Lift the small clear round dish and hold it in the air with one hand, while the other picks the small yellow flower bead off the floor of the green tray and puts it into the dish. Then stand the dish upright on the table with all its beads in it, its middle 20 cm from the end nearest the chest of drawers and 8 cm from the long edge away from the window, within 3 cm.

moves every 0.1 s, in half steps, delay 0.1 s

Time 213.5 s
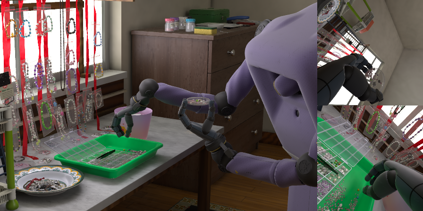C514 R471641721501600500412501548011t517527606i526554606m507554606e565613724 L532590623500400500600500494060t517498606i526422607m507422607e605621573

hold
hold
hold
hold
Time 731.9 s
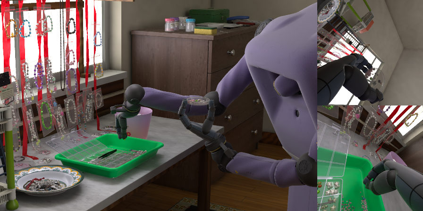C514 R470643721501600502465498594000t516539604i526543606m507543606e554611711 L532590623500400500600500494060t517497606i526422607m507422607e605621573

hold
hold
hold
hold
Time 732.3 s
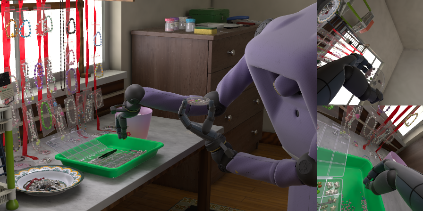C514 R470643721501600502465498594000t516539604i526543606m507543606e554611711 L532590623500400500600500494060t517497606i526422607m507422607e605621573

hold
hold
hold
hold
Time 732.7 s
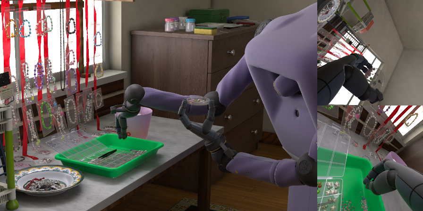C514 R470643721501600502465498594000t516539604i526543606m507543606e554611711 L532590623500400500600500494060t517497606i526422607m507422607e605621573

hold
hold
hold
hold
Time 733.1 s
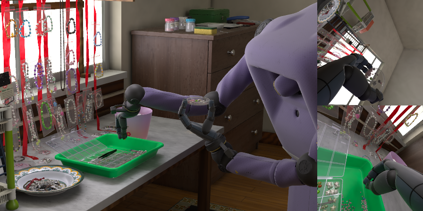C514 R470643721501600502465498594000t516539604i526543606m507543606e554611711 L532590623500400500600500494060t517497606i526422607m507422607e605621573

hold
hold
hold
hold
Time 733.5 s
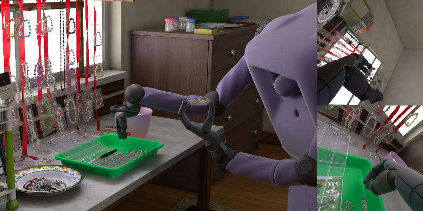C514 R470643721501600502465498594000t516539604i526543606m507543606e554611711 L532590623500400500600500494060t517497606i526422607m507422607e605621573

hold
hold
hold
hold
